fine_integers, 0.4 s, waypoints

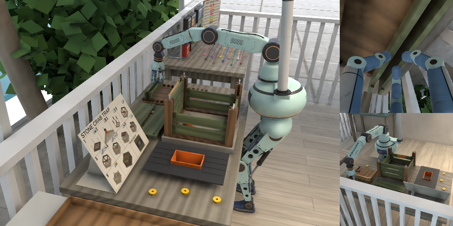R 701 -59 99, 9 -1 -100, 100 0 9, 23, tips 0 -20 147, 17 10 146, -17 10 147. Base. Camera 71 1901 951, 23 -85 -47, -96 -27 3
70113,-5860,9870,21692,21768,869,2341,0,-1969,14685,1694,976,14642,-1721,993,14663,0,0,0

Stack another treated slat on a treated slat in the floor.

69805,-5882,6854,21746,21631,904,2371,0,-1969,14689,1706,976,14638,-1699,976,14653,-5,6,-1
